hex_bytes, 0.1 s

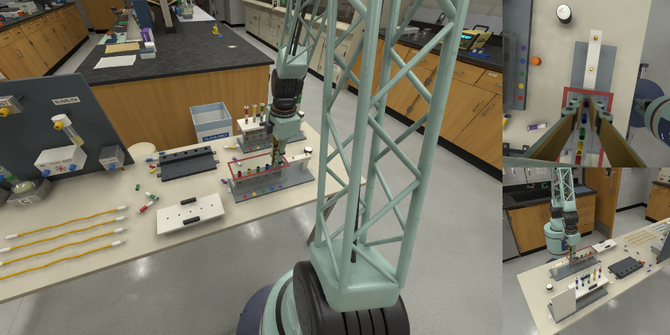R 110 575 603, 0 100 0, 33 0 -94, 14. Base. Camera 682, 0 71 70, 100 0 0

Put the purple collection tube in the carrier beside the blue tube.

800800805800800800F8F800800800
